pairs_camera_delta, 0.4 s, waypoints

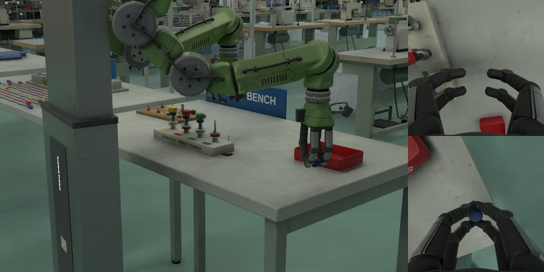R 274 62 1443, 1 97 25, 22 24 -95, 0, tips 19 -3 146, 18 3 147, -18 3 146, -18 -3 147. L 78 -109 1887, 1 96 26, 86 -14 50, 34, tips 18 25 131, 18 -25 131, -18 -25 131, -18 25 131. Base. Camera 1313, 0 -97 -25

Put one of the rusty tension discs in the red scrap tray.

R: position x=+0 y=+0 z=+0 rotation rx=+0.1 ry=+0.0 rz=+0.0 thumb thumb_x=-1 thumb_y=+2 thumb_z=-1 index index_x=+0 index_y=-4 index_z=-2 middle middle_x=+0 middle_y=-3 middle_z=-1 ring ring_x=+0 ring_y=+3 ring_z=-1 | L: position x=-34 y=+39 z=-155 rotation rx=-0.5 ry=+10.0 rz=+2.9 thumb thumb_x=+0 thumb_y=+0 thumb_z=+0 index index_x=+0 index_y=+0 index_z=+0 middle middle_x=+0 middle_y=+0 middle_z=+0 ring ring_x=+0 ring_y=+0 ring_z=+0 | base forward=+0 left=+0 turn_left=+0.0
